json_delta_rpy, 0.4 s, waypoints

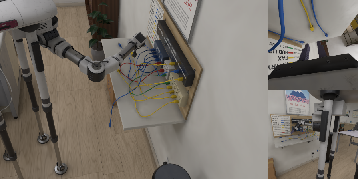R 780 -107 898, 34 62 -70, -87 49 0, 27. Base. Camera -211 -1331 1988, 47 55 -69, 81 -58 8

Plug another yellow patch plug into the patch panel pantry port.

{"arm": {"position": {"x": 10.4, "y": 24.1, "z": -77.8}, "rotation": {"roll": 0.0, "pitch": 0.0, "yaw": 1.5}}, "base": {"forward": 0.1, "left": -0.1, "turn_left": 0.0}}
